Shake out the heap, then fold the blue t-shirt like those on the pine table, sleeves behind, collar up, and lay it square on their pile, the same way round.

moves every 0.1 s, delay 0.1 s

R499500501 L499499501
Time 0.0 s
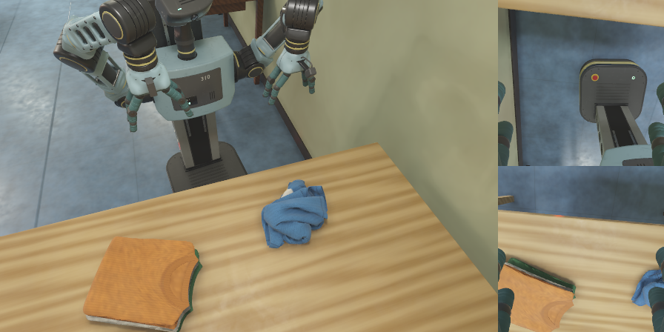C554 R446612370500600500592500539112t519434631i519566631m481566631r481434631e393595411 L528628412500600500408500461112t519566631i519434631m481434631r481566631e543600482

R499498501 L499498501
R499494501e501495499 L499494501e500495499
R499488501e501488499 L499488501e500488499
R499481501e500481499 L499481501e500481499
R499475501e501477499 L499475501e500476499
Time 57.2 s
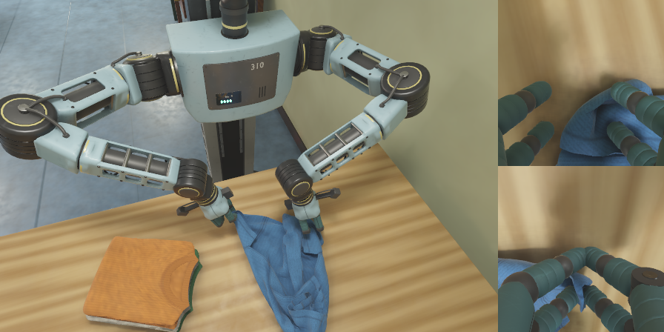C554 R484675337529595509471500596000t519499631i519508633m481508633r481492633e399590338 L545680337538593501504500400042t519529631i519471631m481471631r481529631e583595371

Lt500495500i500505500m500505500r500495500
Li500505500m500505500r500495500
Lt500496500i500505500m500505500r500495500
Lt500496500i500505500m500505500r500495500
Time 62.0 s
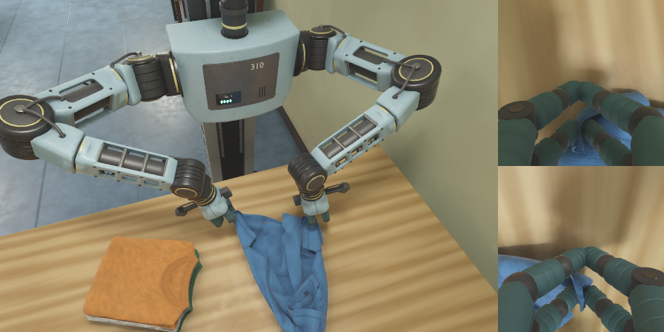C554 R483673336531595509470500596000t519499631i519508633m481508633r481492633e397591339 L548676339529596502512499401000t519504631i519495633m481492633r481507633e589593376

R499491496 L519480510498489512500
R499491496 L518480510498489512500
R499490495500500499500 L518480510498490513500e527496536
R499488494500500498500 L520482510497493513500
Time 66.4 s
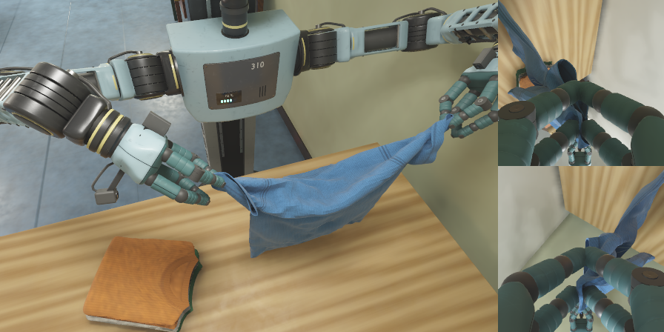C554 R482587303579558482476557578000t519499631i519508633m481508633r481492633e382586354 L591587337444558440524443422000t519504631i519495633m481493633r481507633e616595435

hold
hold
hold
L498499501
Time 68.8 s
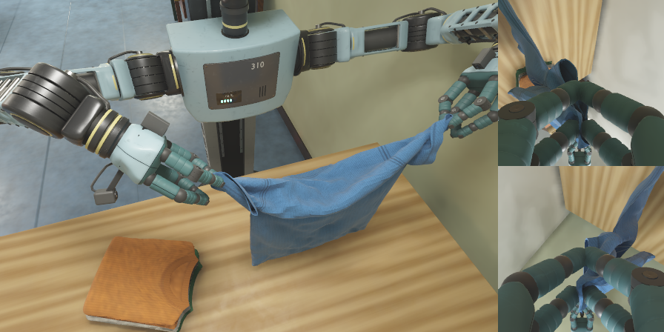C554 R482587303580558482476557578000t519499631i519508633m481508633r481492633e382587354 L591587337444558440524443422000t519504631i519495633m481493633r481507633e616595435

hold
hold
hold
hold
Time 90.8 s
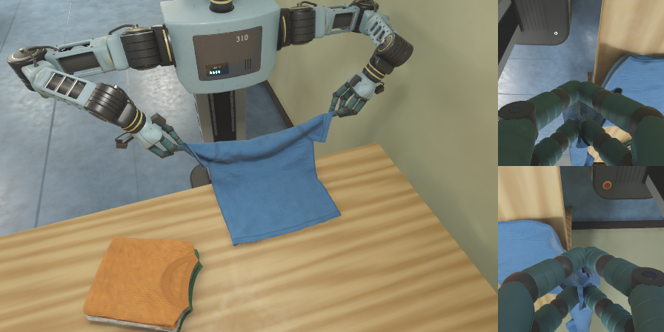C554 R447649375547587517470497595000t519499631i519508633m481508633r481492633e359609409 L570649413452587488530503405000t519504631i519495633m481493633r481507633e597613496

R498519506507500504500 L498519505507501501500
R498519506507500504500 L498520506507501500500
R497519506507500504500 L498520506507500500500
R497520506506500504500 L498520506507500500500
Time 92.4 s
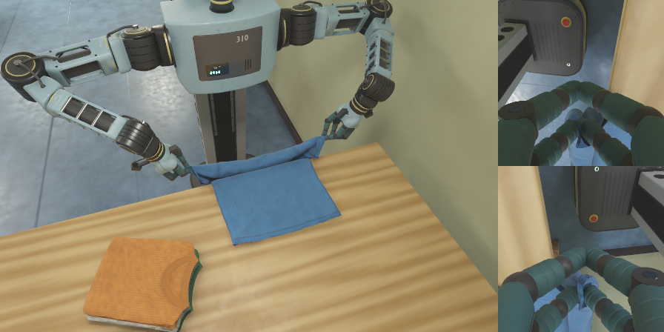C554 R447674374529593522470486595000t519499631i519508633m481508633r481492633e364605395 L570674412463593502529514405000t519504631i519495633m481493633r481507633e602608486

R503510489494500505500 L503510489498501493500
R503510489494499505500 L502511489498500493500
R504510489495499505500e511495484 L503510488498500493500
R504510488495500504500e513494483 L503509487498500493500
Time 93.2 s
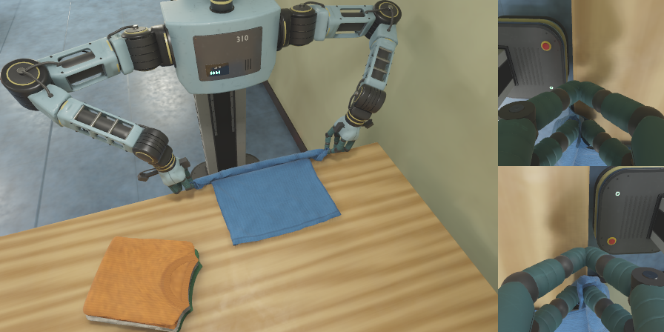C554 R449681366519598512470494595000t519499631i519508633m481508633r481492633e371602384 L572681404478598499529506405000t519504631i519495633m481493633r481507633e605607475

R504508487495500503500 L503508487498500494500
R504508488495500503500 L503507488498500494500
R503506492 L502505492
R501503496
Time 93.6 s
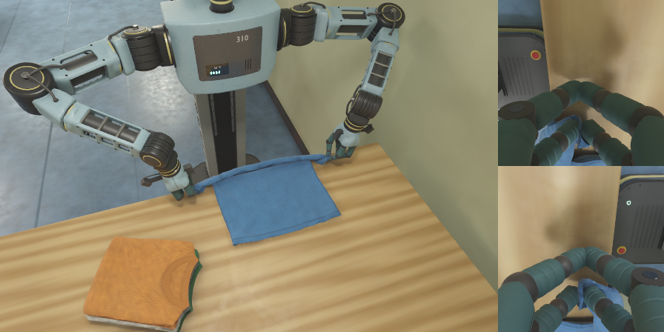C554 R451685360514599505470499595000t519499631i519508633m481508633r481492633e375602380 L574685398485599496530501405000t519504631i519495633m481493633r481507633e606606470

R500500499499500501500
hold
hold
L500500500
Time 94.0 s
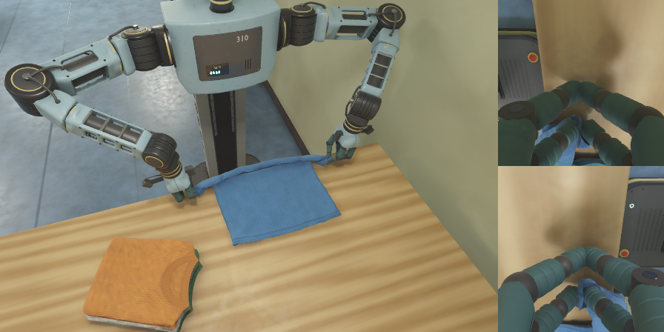C554 R451685360513599504470500596000t519499631i519508633m481508633r481492633e376602379 L574685398486599496530500404000t519504631i519495633m481493633r481507633e606606469

hold
R499500501
R500498499500500499500 L500497499
R501493495 L502493496
R502489491500500498500 L503489492499500501500
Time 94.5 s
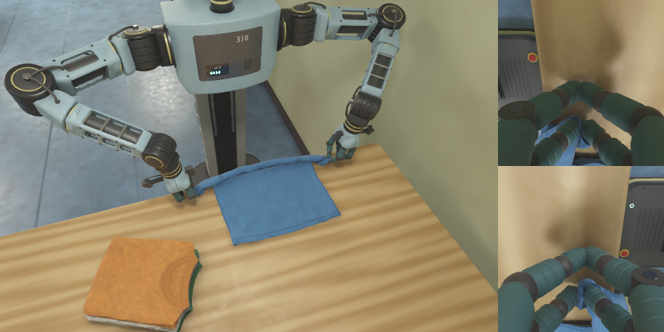C554 R451685360513599504470500595000t519499631i519508633m481508633r481492633e376602379 L574685398486599496530500404000t519504631i519495633m481493633r481507633e606606468

R502487489 L504487490499500502500
R502487489501500498500 L504486489
R502486489 L504486489499500502500
R503489488e502499499 L504489488e501493490
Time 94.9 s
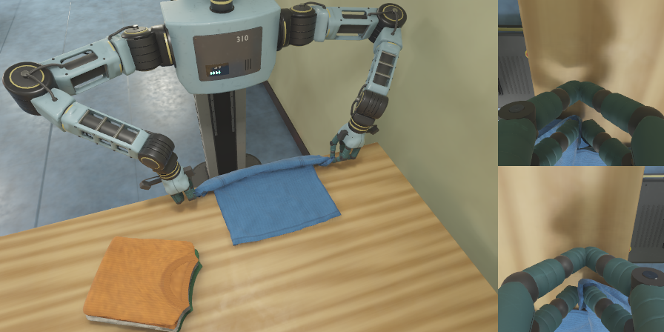C554 R452680356516599505470500595000t519499631i519508633m481508633r481492633e376601379 L576680394485599495530500405000t519504631i519495633m481493633r481507633e606606467

R503494486500500499500e507497494 L504494486
R504499485e509495492 L505498485
R505502484 L505501484
R505502483 L505502484
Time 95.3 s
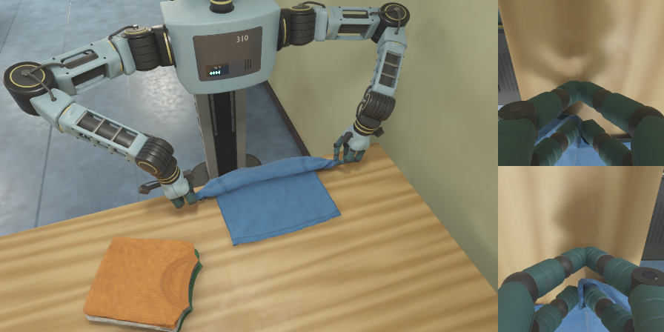C554 R454679351517598505470500595000t519499631i519508633m481508633r481492633e378600377 L577679389483598495530500404000t519504631i519495633m481493633r481507633e606604464

R505502484 L505502484
R503503487 L503503487500500499500
R502506494499500502500 L502506493500500498500
R500509499499500503500 L500509498501500497500
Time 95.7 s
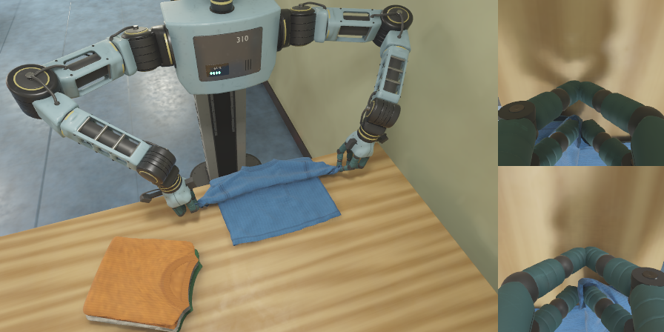C554 R456680345516598505470500595000t519499631i519508633m481508633r481492633e381599374 L579680384484599495529500404000t519504631i519495633m481493633r481507633e606603458

R500511502498500504500 L499510502501500496500
R499511503498500504500 L498511503501500496500
R499511503 L498511503501500496500
R499509503499500503500 L499509502
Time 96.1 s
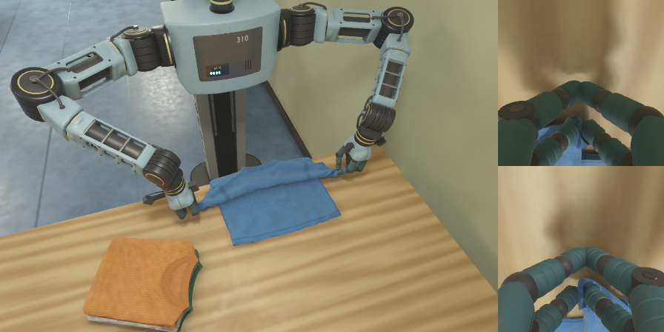C554 R455683346512599504470500595000t519499631i519508633m481508633r481492633e384600372 L579683384488599496529500404000t519504631i519495633m481493633r481507633e606603455

hold
R500502501 L500501501500500499500
hold
hold
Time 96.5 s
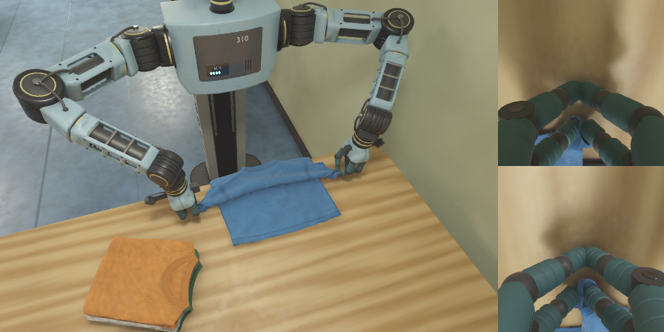C554 R455685346510599503470500595000t519499631i519508633m481508633r481492633e385600371 L579685384490599497529500404000t519504631i519495633m481493633r481507633e606603454

L499500501
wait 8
Rt500526482i500460468m500459467r500541467 Lt500475483i500541466m500543466r500457466
Rt500511491i500475482m500474481r500526481 Lt500488491i500525481m500527481r500473481
Rt500488499i500503496m500502495r500498495 Lt500511499i500496495m500498495r500502495
Rt500479500i500520499m500519498r500481498 Lt500521501i500478499m500480498r500520498
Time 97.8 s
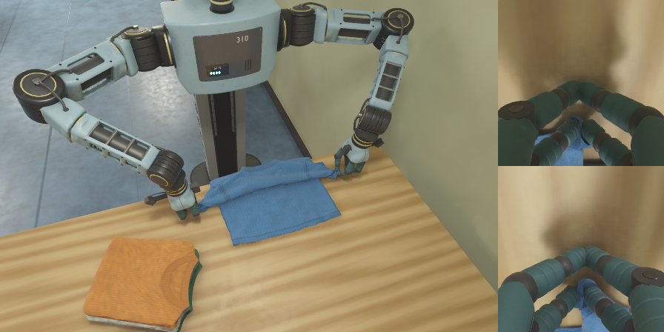C554 R455685346510599503470500595000t519499631i519508633m481508633r481492633e385600371 L579685384490599497529500404000t519504631i519495633m481493633r481507633e606603454

Rt500481501i500521500m500522499r500478499 Lt500521501i500477500m500477498r500523498
Rt500483501m500521501r500480500 Lt500516501m500479500r500522500
Ri500509500m500509500r500491500 Lm500491500r500510500
Li500496500m500498500r500502500
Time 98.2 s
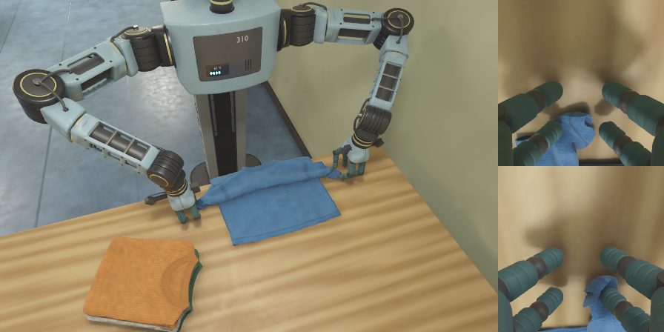C554 R455685346510599503470500595031t519477631i519524631m481526631r481474631e385600371 L579685384490599497529500404033t519525631i519476631m481474631r481526631e606603454

Rt500498500m500499500
hold
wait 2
R498493500 L501494501
R496487499 L503489501
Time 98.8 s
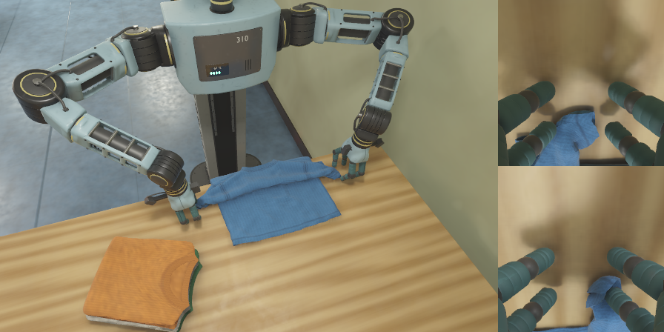C554 R455685346510599503470500595040t519472631i519528631m481528631r481471631e385600371 L579685384490599497529500404040t519528631i519472631m481471631r481528631e606603454

R495480498 L505483501
R494477498 L506480501
R494475498 L506479501
R493475497 L507479501
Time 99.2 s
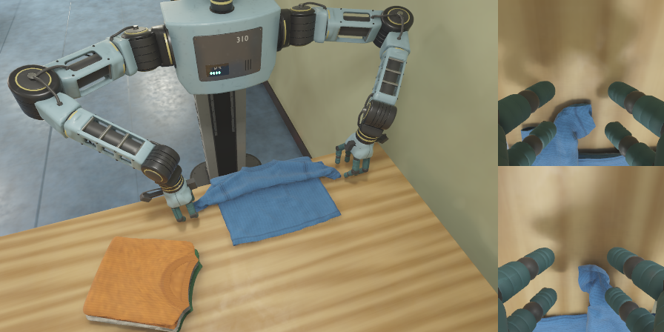C554 R454679345510599503470500595040t519472631i519528631m481528631r481471631e383599373 L581680384490599497529500404040t519528631i519472631m481471631r481528631e606603456

R494476497 L506480501
R495480497 L505483501
R500487497499497500500 L502489498500503499500
R504493496499494501500 L499494494499506498500
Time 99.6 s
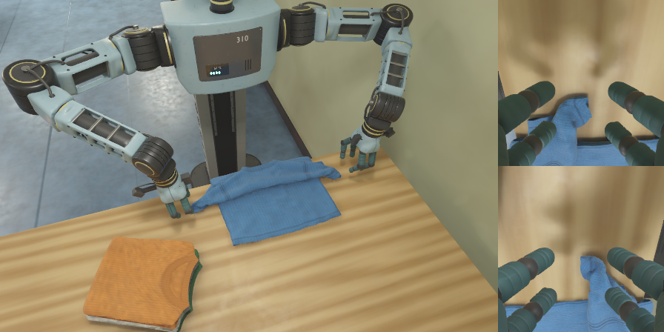C554 R452671344510599503470500595040t519472631i519528631m481528631r481472631e380597375 L583674384490599497529500404040t519528631i519472631m481471631r481528631e606602459

R508497494498490501500 L497497491499510498500
R510499493498489502500 L497499489499511497500
R511500493497487502500e514493490 L496499488498513497500
R512500492496486502500 L495498487498514497500
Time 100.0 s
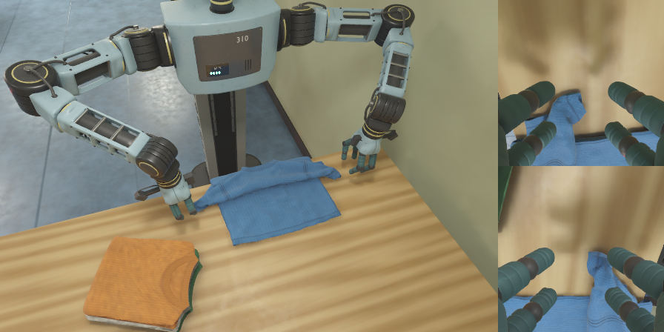C554 R455670341508600502460502592040t519472631i519528631m481528631r481472631e383596373 L582673381492600497519498402040t519528631i519472631m481471631r481528631e606601456

R513499491496485501500 L495498485498515497500
R514499491496484501500 L495498484498516496500
R514499490496484502500 L495498483497517496500
R515500490496483502500 L495498483497517496500
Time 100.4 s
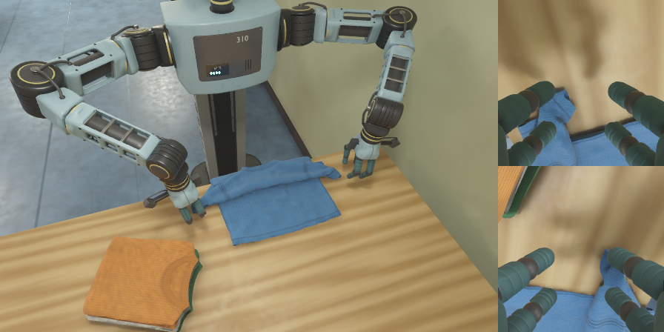C554 R459670338506600499444504583040t519472631i519528631m481528631r481471631e388594370 L581672375496600496500496400040t519528631i519472631m481471631r481528631e605600450

R516499489495482502500 L494498482497518496500e495494481
R516499489495481502500 L494498482497518495500
R516499488495481502500 L494498481497519495500
R517500488495481502500 L494498481497520495500
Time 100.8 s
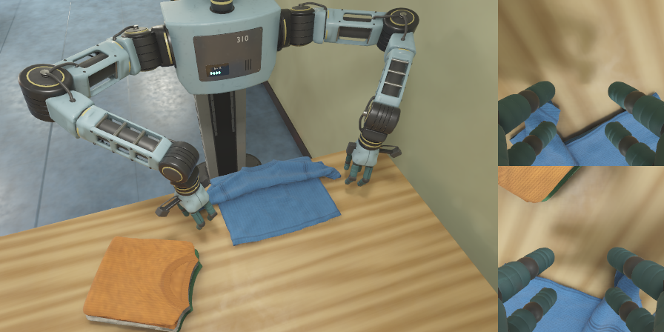C554 R464670335504600495429506571040t519472631i519528631m481528631r481471631e394594367 L579672370499600494482493402040t519528631i519472631m481471631r481528631e604599444

R517499488495480502500 L494498480497520495500
R518499488495480502500 L494498480497520495500
R517499488495480502500 L494498480497520495500
R517500488495480502500 L493498480497520495500
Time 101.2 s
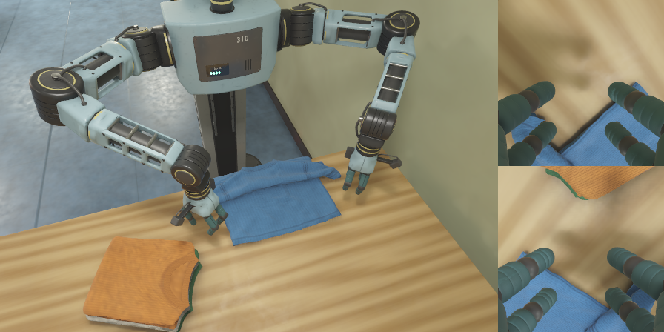C554 R471670329503599490413507549040t519472631i519528631m481528631r481471631e401594364 L577672362503599490456492410040t519528631i519472631m481471631r481528631e602598438

R517499488495480502500 L494498480497520495500
R517499488495480502500 L494498481497520496500
R517499489495480502500 L494498481497520496500
R517499489495480502500 L494498481497519496500
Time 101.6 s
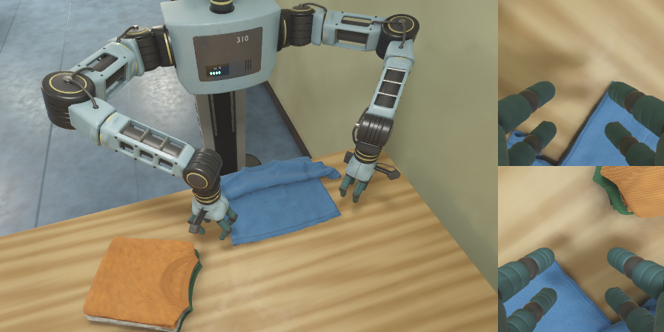C554 R477670325503599486404507527040t519472631i519528631m481528631r481471631e407594362 L576671355506599486436493424040t519528631i519472631m481471631r481528631e599597432

R516499489495481502500 L494498481497519495500
R515499489495482502500 L494498482498518495500
R515499490495483502500e516499497 L495498483498518495500
R514499490495483502500 L495498484498517496500
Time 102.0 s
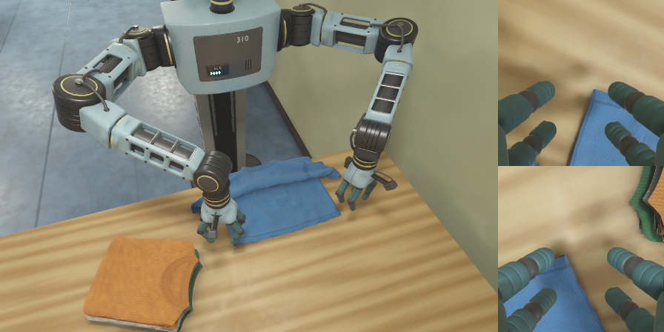C554 R483670321504598481400505504040t519472631i519528631m481528631r481471631e412595360 L574671348507598482420495440040t519528631i519472631m481471631r481528631e597598428

R514499490496484502500 L495498485497516497500
R512500491496485501500 L495498486497515497500
R511499492496486501500 L496498487498514497500
R510499493497487501500 L496498488498513497500
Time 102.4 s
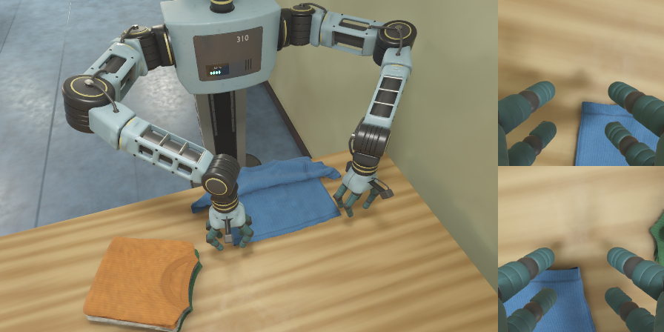C554 R488670317506597478401502485040t519472631i519528631m481528631r481471631e417595359 L573670342507597478410497457040t519528631i519472631m481471631r481528631e595598424

R510499494497488501500 L496498489498511497500
R508500495498490501500 L497498490498510497500
R505499496498494501500 L497499494
R502499499499497500500
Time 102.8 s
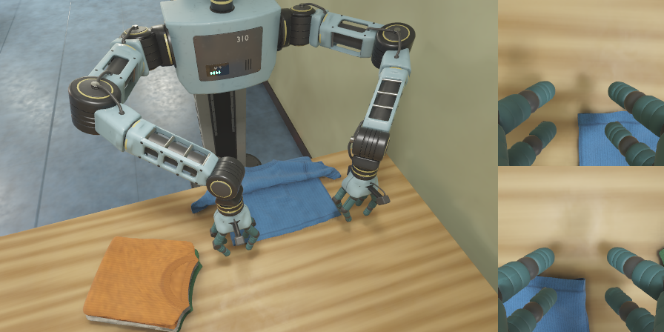C554 R491670315507597476404500472040t519472631i519528631m481528631r481472631e420595359 L572670338508597476405500469040t519528631i519472631m481471631r481528631e593598422

hold
hold
hold
R498505503 L499504504
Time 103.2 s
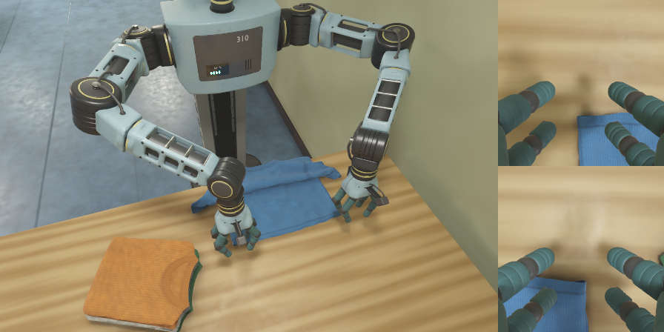C554 R492670314508597475405500470040t519472631i519528631m481528631r481472631e420595359 L571670338508597475405500470040t519528631i519472631m481471631r481528631e593598421

R497511506 L499510507
R496517509 L498517511e502502503
R496520512 L497521513
R495523513 L497522514
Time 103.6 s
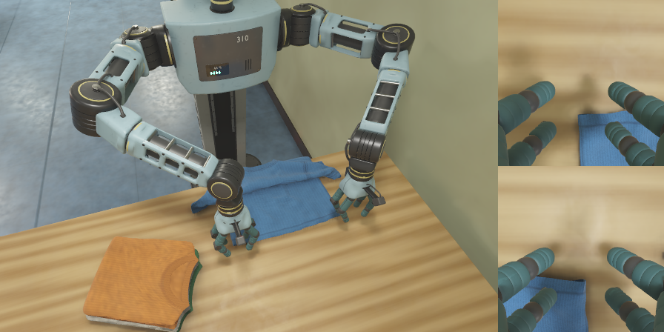C554 R491673316508597475404500470040t519472631i519528631m481528631r481471631e419596359 L571673339508597475405500470040t519528631i519472631m481471631r481528631e594599422

R495523513 L496522514
R495521511 L497520512
R496518510 L497518511
R497513507 L498514508
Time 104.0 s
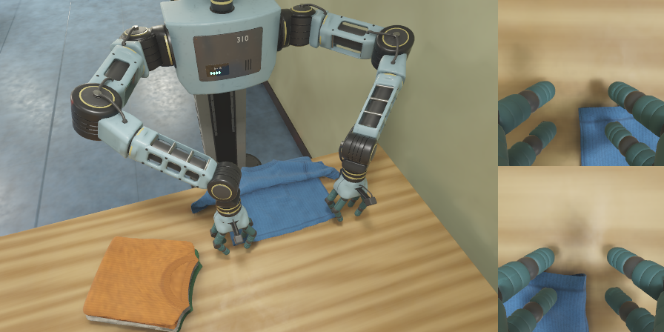C554 R490681319508597475404500470040t519472631i519528631m481528631r481472631e418599359 L570681343508597475405500470040t519528631i519472631m481471631r481528631e595600423

R498509504 L499509504
R499507502 L499507502
R499508501 L499507501
R499507500 L499507501
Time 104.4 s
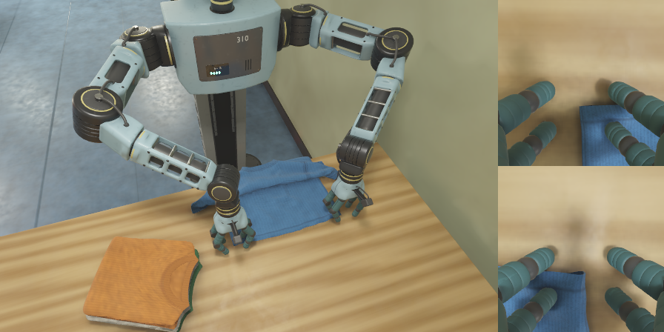C554 R489685321508597475404500470040t519472631i519528631m481528631r481471631e418601359 L570685345508597475405500470040t519528631i519472631m481471631r481528631e595602424

R499506500 L500506501
L500504501
R499503501
hold
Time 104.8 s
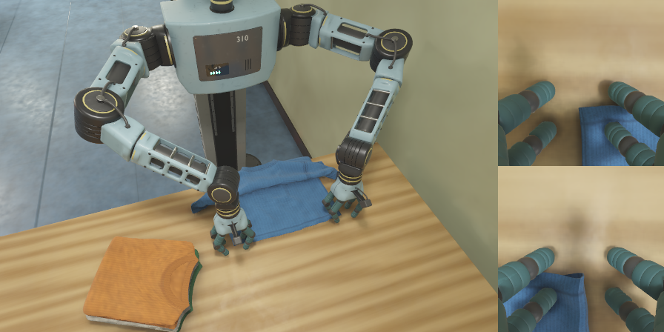C554 R489686321508597475404500470040t519472631i519528631m481528631r481471631e419602359 L570687345508597475405500470040t519528631i519472631m481471631r481528631e595603423

Rm500500501r500501501 Lr500500501
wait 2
R501502501t500502500i500497500m500498500r500503500 L499501500t500498500i500504499m500503500r500497500
R502501501t500508499i500489498m500489498r500511498 L497501500t500492498i500513497m500512498r500489498
R503501502t500516495i500476492m500476492r500524492 L496500499t500483495i500526491m500525492r500475492
R503501502t500519493i500472489m500471489r500528489 L496500500t500481493i500528489m500528489r500471489
